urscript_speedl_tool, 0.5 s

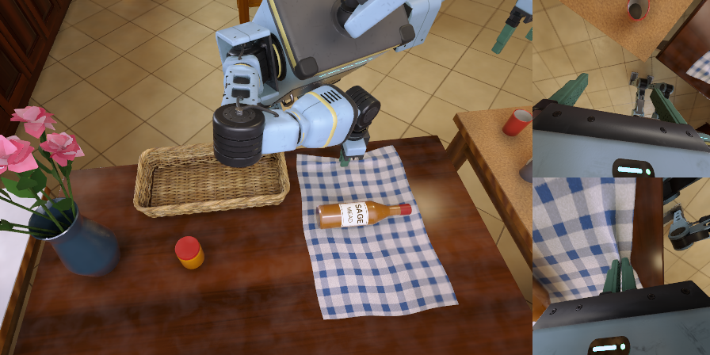R 206 746 563, 1 100 0, -8 0 100, 5. L 622 508 757, 0 100 0, -90 0 -44, 110. Base. Camera 760, -1 83 56, 100 2 0

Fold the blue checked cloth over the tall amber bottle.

speedl(in_tool([0.000, -0.012, -0.012, 0.00, 0.00, 0.00]), a=5) # right
rq_move(240) # right
speedl(in_tool([0.000, 0.000, 0.000, 0.00, 0.00, 0.00]), a=5) # left
rq_move(0) # left
set_base([0.000, 0.000, 0.000])
